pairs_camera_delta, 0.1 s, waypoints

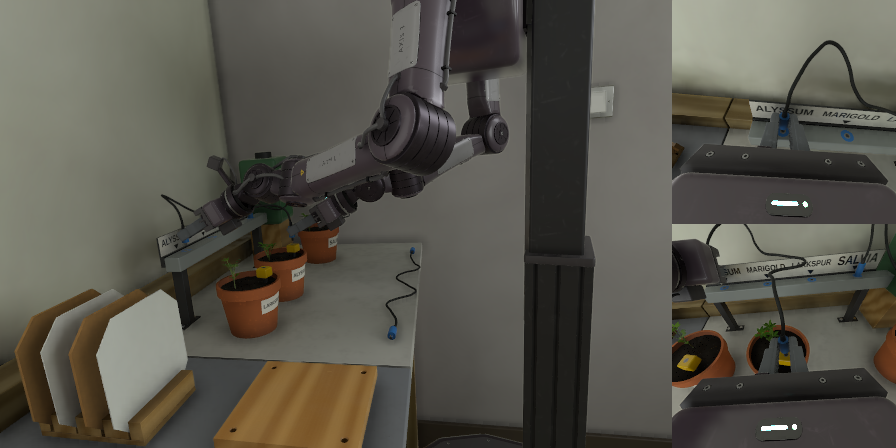R -96 12 980, -83 47 30, 22 -22 95, 14. L -311 19 878, -83 47 30, 22 -22 95, 14. Base. Camera 1165, -8 -97 -21

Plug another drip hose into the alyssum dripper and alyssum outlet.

R: position x=+0 y=+9 z=+3 grip=-13 | L: position x=+0 y=+9 z=+3 rotation rx=+0.2 ry=+0.2 rz=-0.3 grip=-13 | base forward=+1 left=+0 turn_left=+0.0
